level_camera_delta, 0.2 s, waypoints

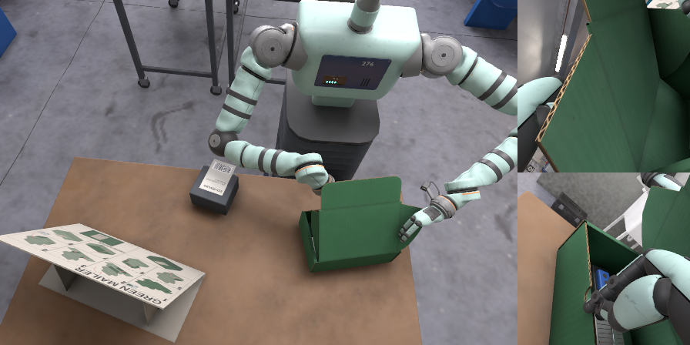R 282 936 447, 13 99 -6, 91 -14 -38, 0, tips 12 44 99, 19 36 103, 3 40 104. L 427 882 339, -47 78 -42, 67 62 41, 0, tips 10 -38 102, 17 -33 101, 4 -42 105. Base. Camera 1023, 4 86 52, 100 -4 0

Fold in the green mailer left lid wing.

R501501500500500500501t502509497i498496498m500496497 L483501491497498500500t504487495i499503499m500506497 B500500500
